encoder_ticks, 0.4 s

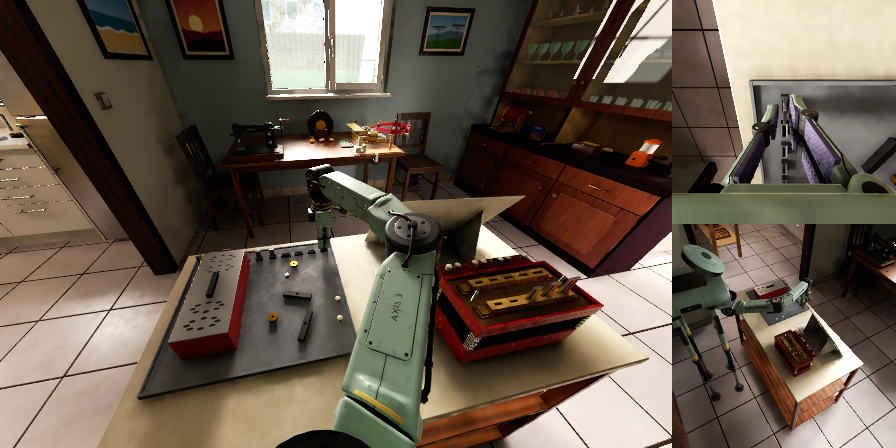R joints 37 101 -97 66 -77 88 115, 863 -48 54, 0 0 -100, -100 -6 0, 14. Torso joints 615. Base. Camera 243 -11 571, 81 -11 -58, -13 -99 0
2473,3194,941,2804,1168,3046,3352,14,615,0,0,2048

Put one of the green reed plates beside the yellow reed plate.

2473,3194,941,2804,1168,3046,3352,0,615,0,0,2048
